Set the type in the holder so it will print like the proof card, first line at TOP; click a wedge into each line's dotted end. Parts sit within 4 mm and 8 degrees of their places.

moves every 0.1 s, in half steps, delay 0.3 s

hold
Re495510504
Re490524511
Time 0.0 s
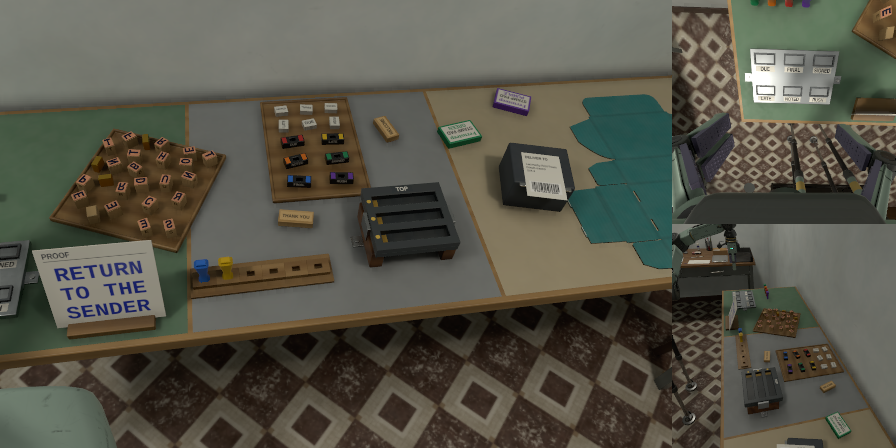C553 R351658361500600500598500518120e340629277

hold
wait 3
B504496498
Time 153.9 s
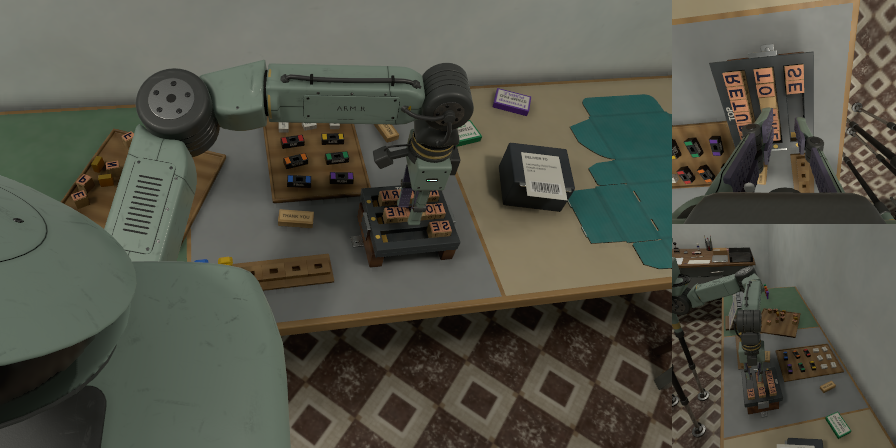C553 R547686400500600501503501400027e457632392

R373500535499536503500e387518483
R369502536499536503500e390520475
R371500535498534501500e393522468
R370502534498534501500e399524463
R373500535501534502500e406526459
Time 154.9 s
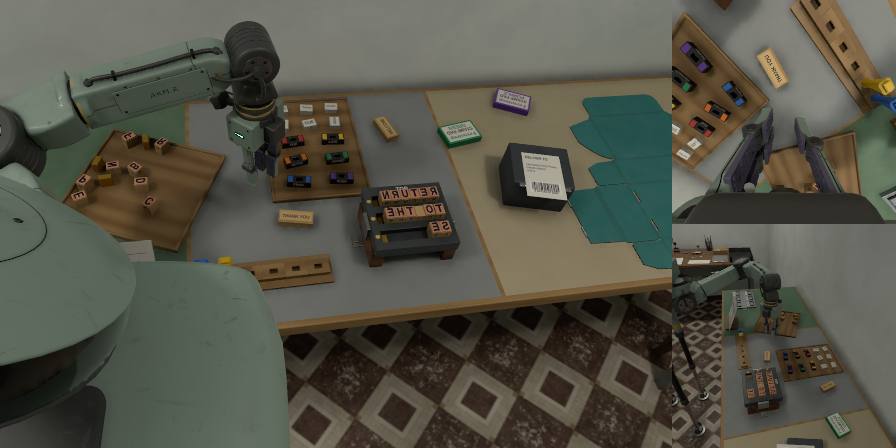C553 R480686418501600500443501418027e399642380

R370500534501536502500e446508445
R371502535501536502500e459490447
R371500535501536502500e467490454
R373502535501536502500e470508462
R384512530501532502500e475520472
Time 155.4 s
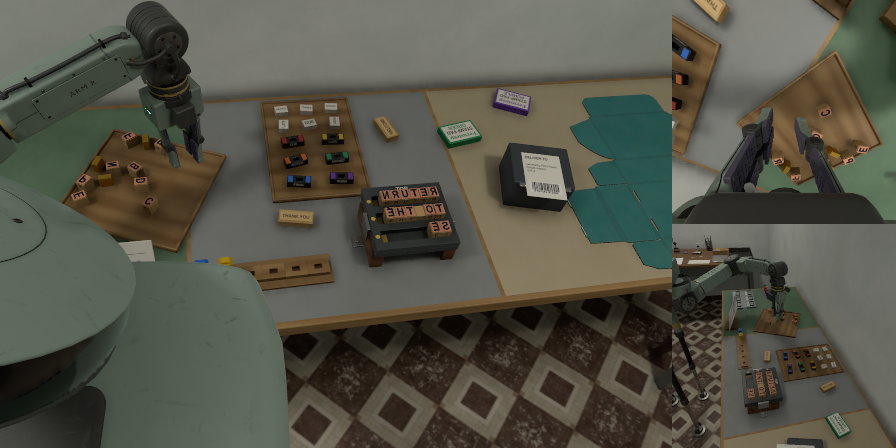C553 R446686427501600500420501440027e382644365

R402524525501528502500e480526481
R436538517501518502500e486524487
R466548510501510502500
R487550505
R497542502500502500500
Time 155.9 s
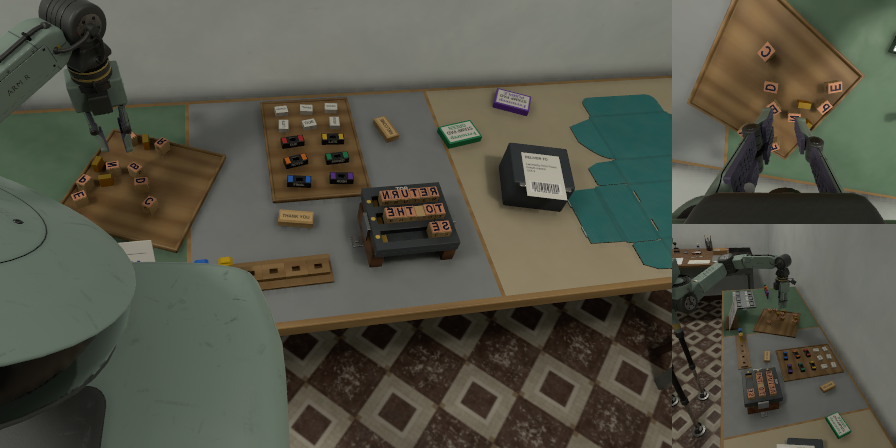C553 R414689435500600500406500466027e374646356

R500530500
R502516499
hold
hold
hold
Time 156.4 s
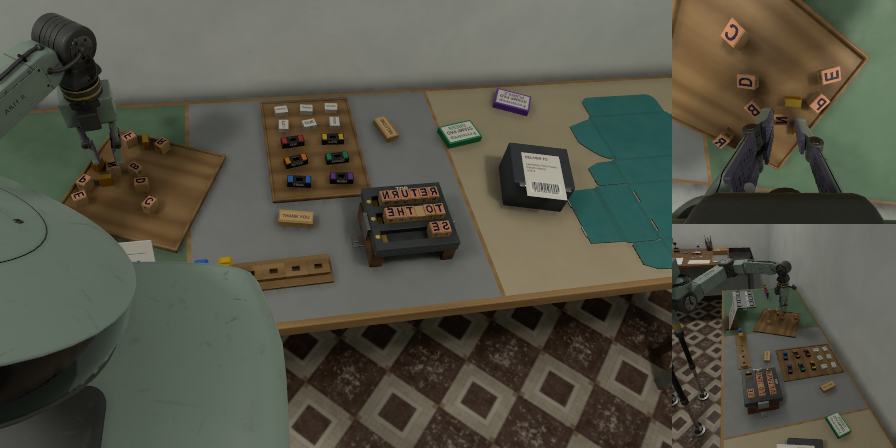C553 R409700436500600500405500470027e372653355

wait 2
R505500520
R505500538500498500500
R507504542e523494533
R506506531
R504508519
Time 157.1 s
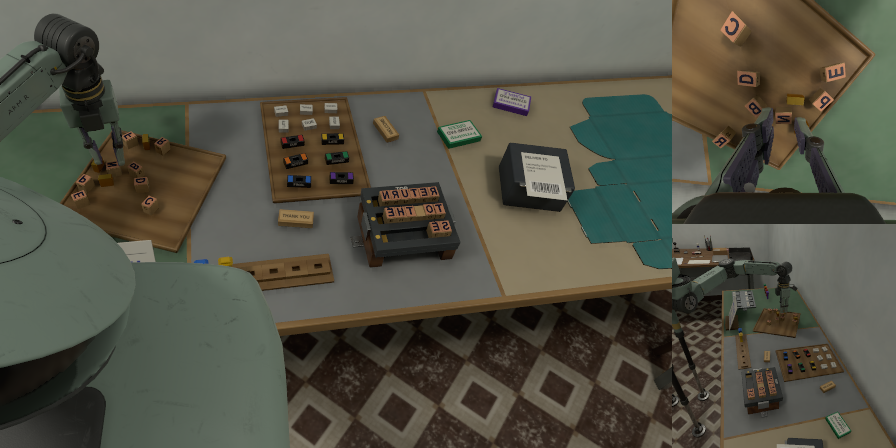C553 R410700439500600500405500470027e373653356

R501514506
R500524500
R500530500
R500530500
R499522498
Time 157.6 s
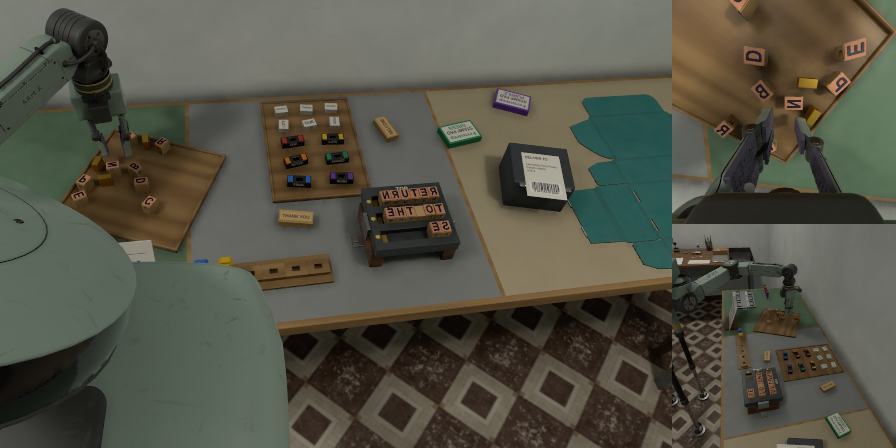C553 R411703444500600500405500469027e377653362

R495512496
R489504492
R488500491
R490498490
R497500486
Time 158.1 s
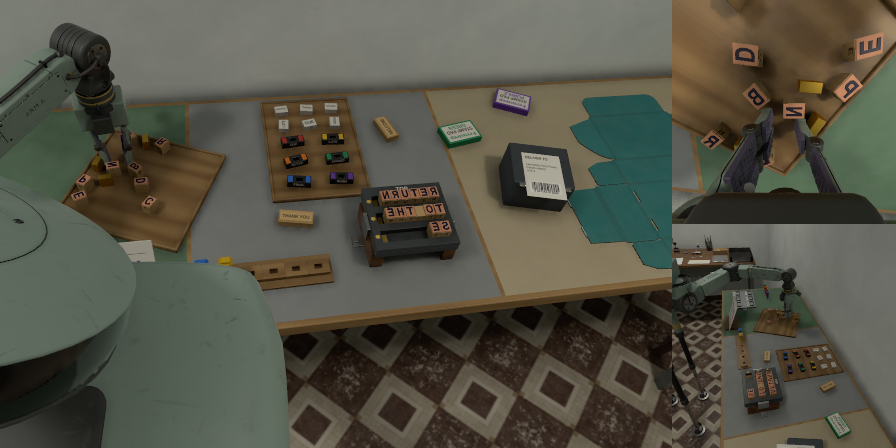C553 R410709444500600500405500469027e376657361

R500500484
R504500482e492490486
R505498484e493490488
R503492489
R503488496
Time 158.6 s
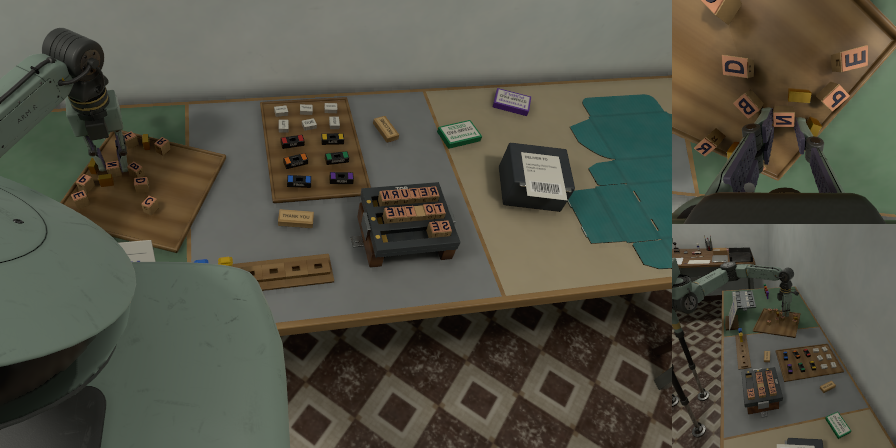C553 R409709440500600500405500469027e373657358

R500490500
R501494502
hold
hold
hold
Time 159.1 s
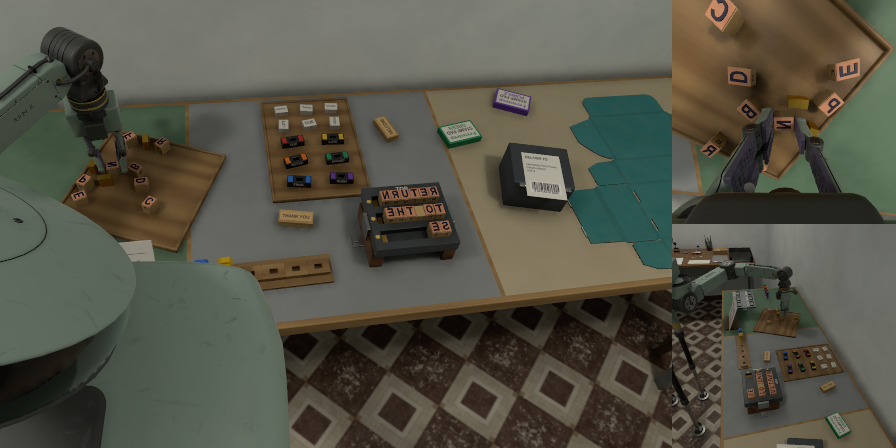C553 R409707438500600500405500469027e372655356

R500502500500500500492
hold
hold
hold
hold
R500500500500500500495
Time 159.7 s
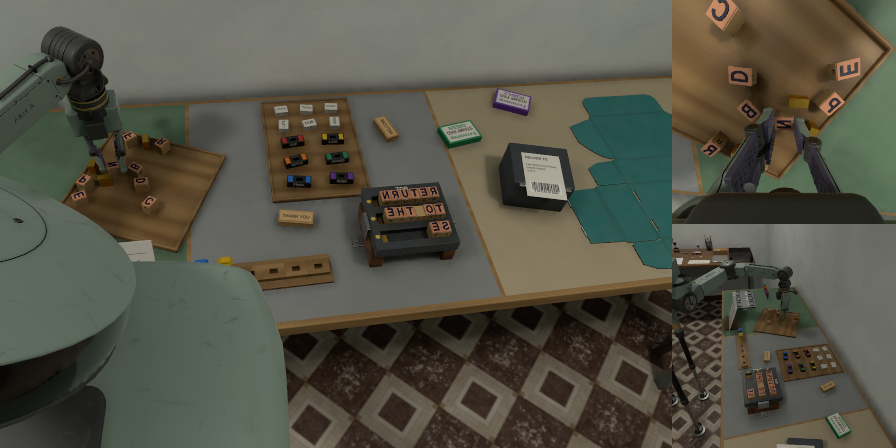C553 R410707438500600500405500469024e373655356

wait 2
R500486500
R502470499
R510440497500498500500
R521416493498494501500e513454507
R550408486499486503500e520442512
R579422477499478503500e525446516
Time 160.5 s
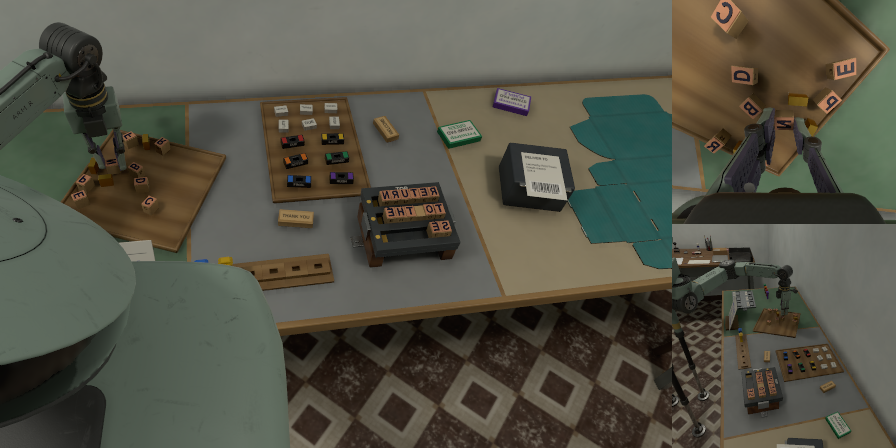C553 R410704438500600500405500469023e373654356

R604452469499472503500e527462524
R618478466498466501500e531472531
R626496464498464501500e536476535
R624500463498466501500e542476538
R625502462498466501500e549476543
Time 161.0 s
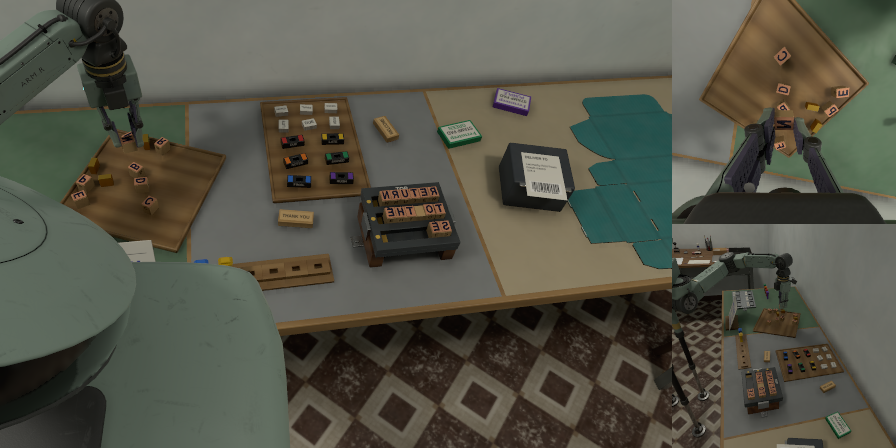C553 R429684433498600500412498453023e380641362

R622502464496464500500e555476545
R626500464497464499500e562474545
R626500464498464501500e569474546
R624500463498464501500e575474543
R622500464497464499500e577484544
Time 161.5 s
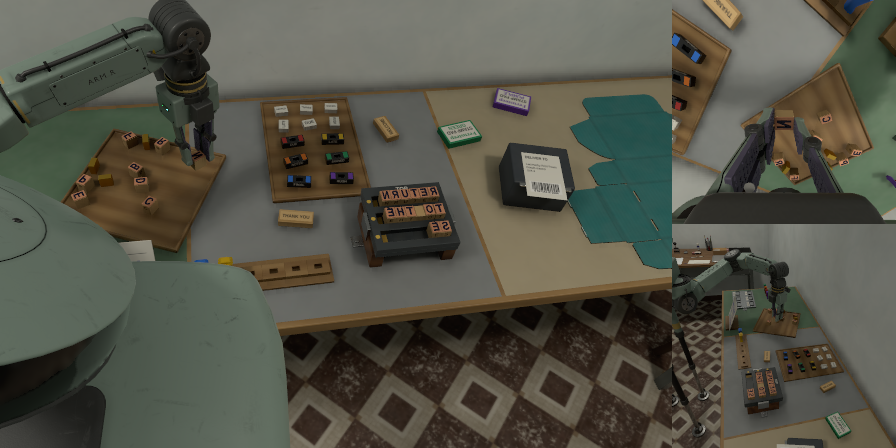C553 R458684424497600497429496430023e390635370

R622500464497466499500e581508551
R625500465497466499500
R623500466497464499500
R624498463498464501500e598504537
R625500462497464499500e602516535
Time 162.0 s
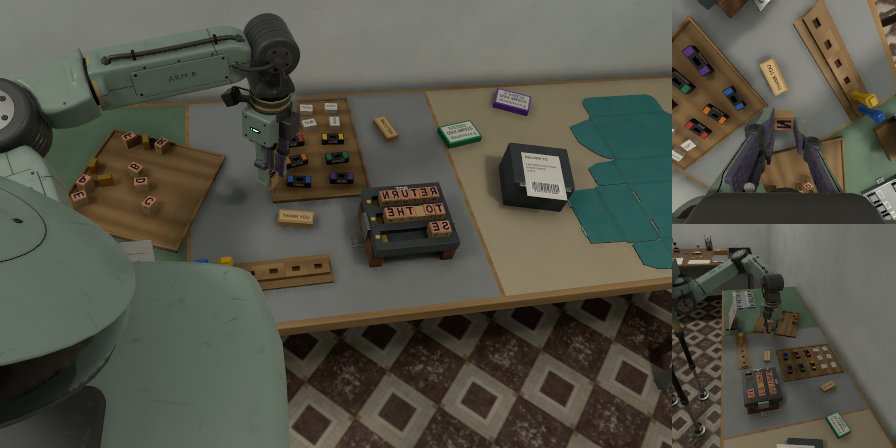C553 R491684414497600494455494411023e410631383

R622502464497466499500e603510525
R623500466497466499500e605498512
R624498463499464498500e608492504
R616500465499466498500e599494497
R604500469499470498500e590498493
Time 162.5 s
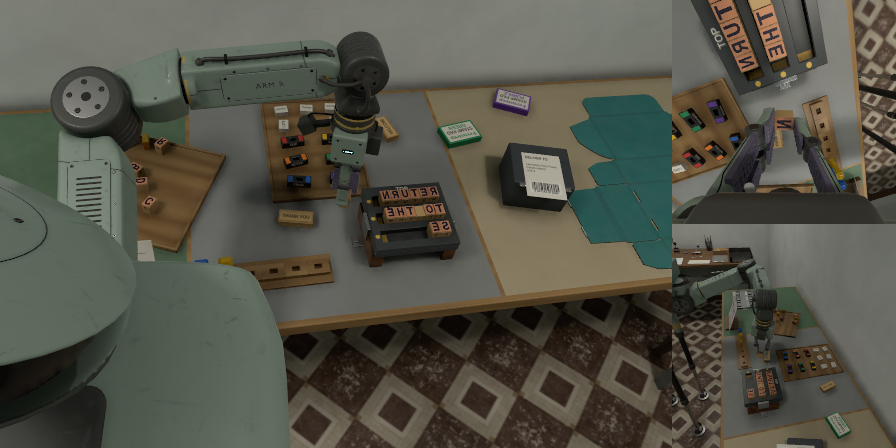C553 R523684405498600491485491402023e437633392

R580502478499478498500e571500492
R550504488499486498500
R520508495
R506516499
R500520500
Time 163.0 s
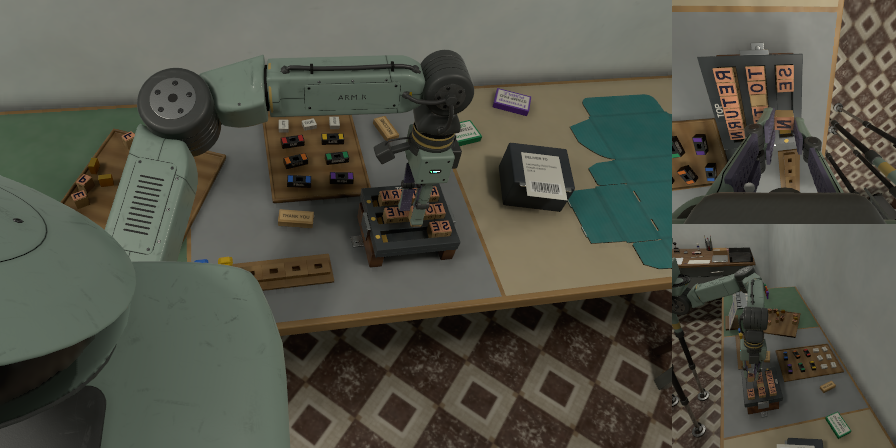C553 R553684396501599489513489402023e464632391

R498522501
R500516500
R500508500
R500502500500498500500
hold
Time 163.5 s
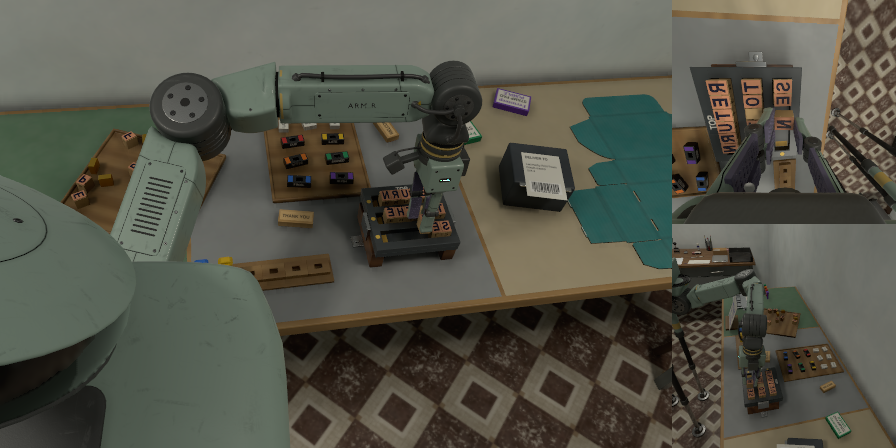C553 R555688396502599489515489402023e464634392

R500500500500500500500
hold
R500500500
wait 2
R501502502
R504506500
R504508500
R503510501
